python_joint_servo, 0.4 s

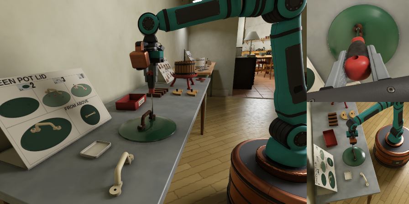R joints 16 9 91 0 80 -63, 724 -184 206, 1 0 -100, -74 67 0, 31. Camera 924 527 319, -27 -92 -28, -96 29 -5
arm.servo_j([0.272, 0.158, 1.586, 0.004, 1.391, -1.107])
arm.gripper.move(0.031)

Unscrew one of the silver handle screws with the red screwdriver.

arm.servo_j([0.271, 0.167, 1.580, 0.000, 1.393, -2.056])
arm.gripper.move(0.022)
